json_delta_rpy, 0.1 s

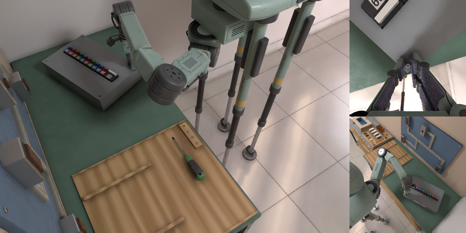R 461 -176 95, 0 0 -100, -39 -92 0, 15. Base. Camera 792 680 923, -32 -51 -80, -84 54 -1

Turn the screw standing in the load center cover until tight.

{"arm": {"position": {"x": 0.3, "y": 1.2, "z": 0.0}, "rotation": {"roll": 0.1, "pitch": 0.1, "yaw": 11.9}}}
